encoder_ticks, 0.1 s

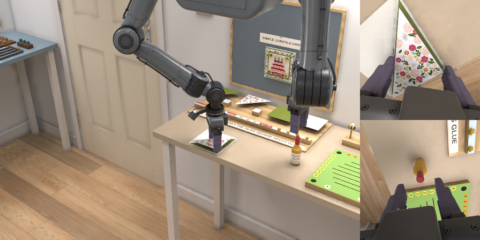R joints -40 19 -19 122 -7 -78 -57, 162 -183 157, 0 0 -100, 100 0 0, 50. L joints -24 26 -54 95 11 -61 5, 81 113 27, -1 0 -100, -69 -72 0, 82. Torso joints 772. Base. Camera -1146 -764 963, 67 57 -48, 63 -77 -4
1591,2259,1831,3438,1974,1157,1397,50,1774,2339,1432,3130,2176,1359,2100,82,772,0,0,2048

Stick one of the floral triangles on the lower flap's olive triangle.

1591,2259,1831,3438,1973,1157,1397,50,1779,2331,1429,3107,2176,1374,2100,81,772,0,0,2048
